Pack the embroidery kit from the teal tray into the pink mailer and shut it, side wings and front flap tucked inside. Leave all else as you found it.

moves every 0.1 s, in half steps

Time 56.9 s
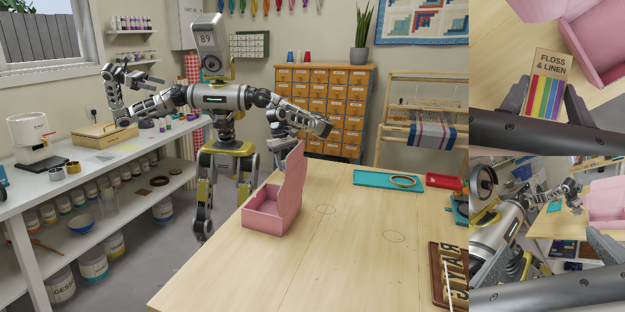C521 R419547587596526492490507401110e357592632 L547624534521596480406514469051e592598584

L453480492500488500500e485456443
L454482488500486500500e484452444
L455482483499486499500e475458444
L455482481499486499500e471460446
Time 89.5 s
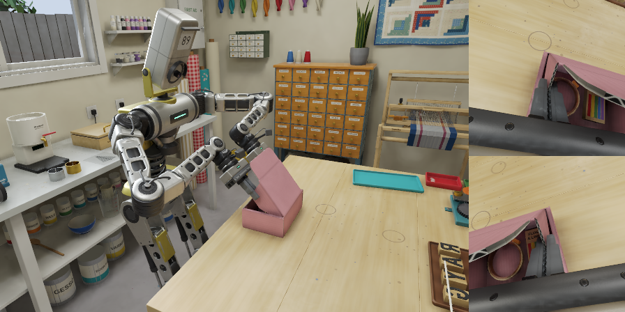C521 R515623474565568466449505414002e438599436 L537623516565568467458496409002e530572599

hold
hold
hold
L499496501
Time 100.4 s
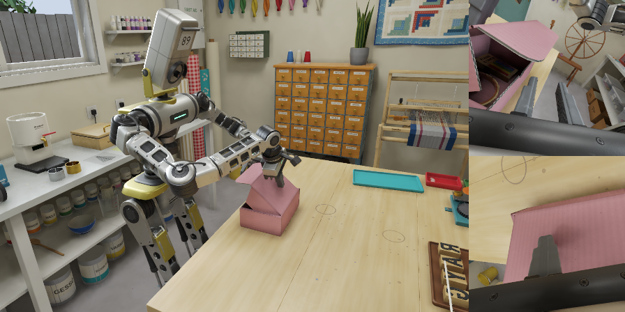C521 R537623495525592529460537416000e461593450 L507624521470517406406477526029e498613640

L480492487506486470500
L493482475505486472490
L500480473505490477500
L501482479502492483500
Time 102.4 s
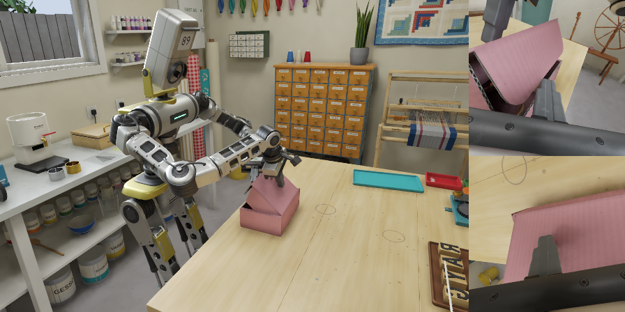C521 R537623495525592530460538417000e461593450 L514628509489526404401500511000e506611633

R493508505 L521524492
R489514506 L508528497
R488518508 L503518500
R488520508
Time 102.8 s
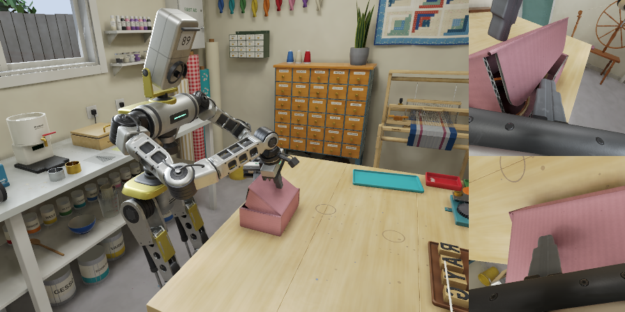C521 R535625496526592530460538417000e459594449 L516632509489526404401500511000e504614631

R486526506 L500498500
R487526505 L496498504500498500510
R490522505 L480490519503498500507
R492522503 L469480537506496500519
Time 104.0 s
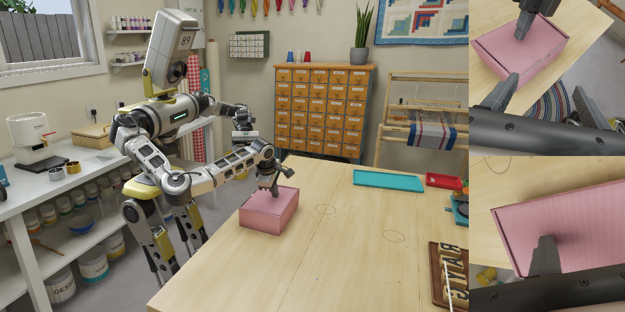C521 R533634497525592530460538417000e456599449 L509614532506564424401496489080e506595645

L498482523516494504500
hold
L501500501
hold
hold
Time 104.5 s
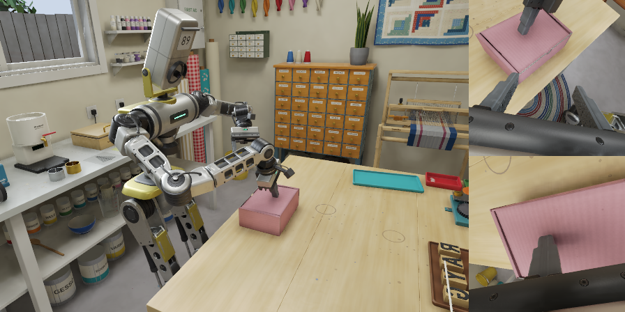C521 R533634497525592530460538417000e456599449 L509612534506568427401495487080e508593645

R499490499
R499462499500500500520
R481440491
R453434481500500500540
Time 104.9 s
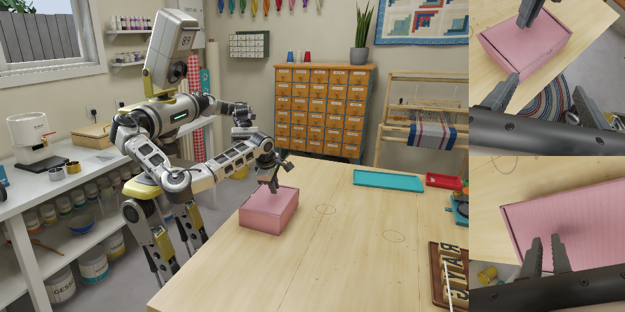C521 R531627497525592530460538417020e456596447 L509613534506568427401495487080e508593645

R431440472500500500524
R421448468500500500527
R417454467
R415454468499500501512
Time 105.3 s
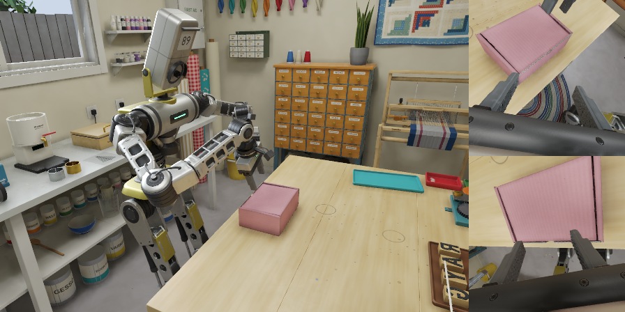C521 R514615490526592530460538417067e445593437 L509613534506568427401495487080e508593645

R427460473
R444470478
R467482486
R487494493
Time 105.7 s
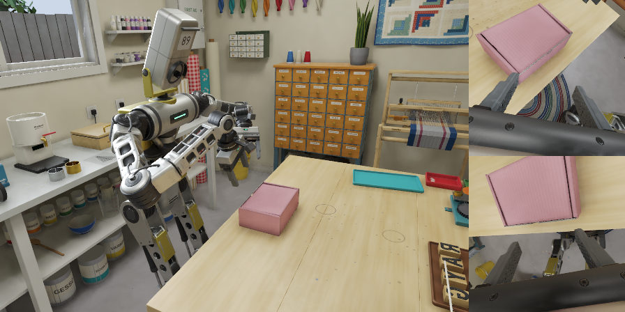C521 R501608485525592529459537417079e436590431 L509613534506568427401495487080e508593645

R497500500
hold
hold
hold
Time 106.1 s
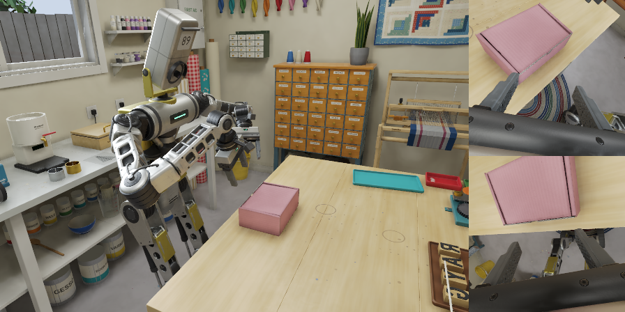C521 R501608485525592529459537417079e436590431 L509613534506568427401495487080e508593645

hold
hold
hold
hold
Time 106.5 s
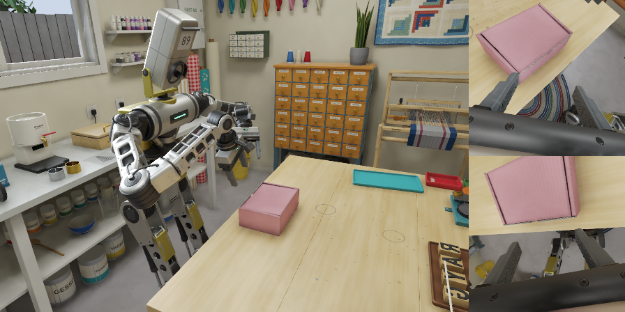C521 R501608485525592529459537417079e436590431 L509613534506568427401495487080e508593645

done
